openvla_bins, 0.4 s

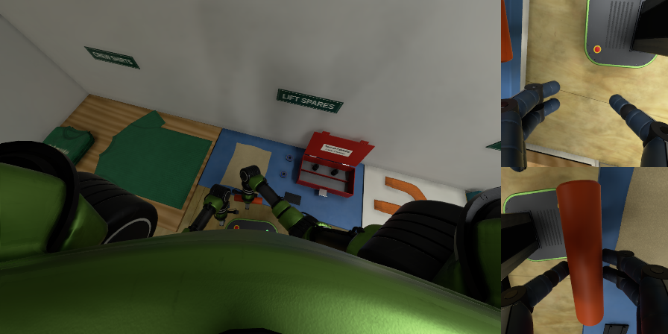R -10 184 948, 0 39 92, 13 -91 38, 33, tips 0 -24 144, 12 26 146, -12 26 146. L -142 259 933, 1 33 94, -12 94 -33, 59, tips 0 39 146, 12 -37 146, -12 -37 146. Base. Camera 1015, 0 -39 -92

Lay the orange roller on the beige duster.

126 126 130 127 128 128 38 128 127 128 128 127 127 128 128 128 126 126 130 127 128 128 119 128 128 128 128 128 128 128 128 128 193 168 109
